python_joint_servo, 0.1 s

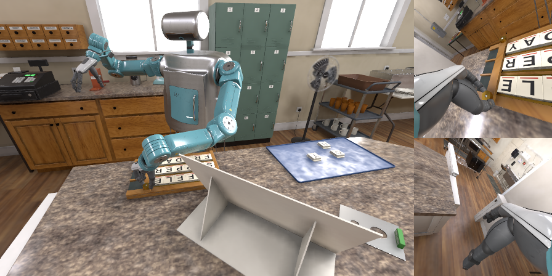R joints 68 73 -29 125 76 -97 42, 421 -342 314, 0 0 -100, 100 0 0, 96, tips 15 -12 123, 21 106 124, 4 106 125. L joints 58 23 -36 59 76 -87 -70, 556 181 55, 0 0 -100, -4 100 0, 13, tips 19 -27 124, 15 -66 125, 7 -44 63. Torso joints 369. Base. Camera 864 675 542, -72 -51 -48, -57 82 -1
right.servo_j([1.180, 1.266, -0.514, 2.184, 1.320, -1.691, 0.740])
right.gripper.move(0.096)
right.move_thumb(0.015, -0.012, 0.123)
right.move_index(0.021, 0.106, 0.124)
right.move_middle(0.004, 0.106, 0.125)
left.servo_j([1.018, 0.393, -0.625, 1.022, 1.334, -1.513, -1.230])
left.gripper.move(0.013)
left.move_thumb(0.019, -0.027, 0.124)
left.move_index(0.015, -0.066, 0.125)
left.move_middle(0.007, -0.044, 0.063)
torso.move(0.369)
base.move(0.000, 0.000, 0.000)

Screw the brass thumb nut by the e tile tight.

left.servo_j([1.020, 0.390, -0.623, 1.011, 1.340, -1.516, -1.235])
left.gripper.move(0.016)
left.move_thumb(0.018, -0.025, 0.124)
left.move_index(0.015, -0.068, 0.125)
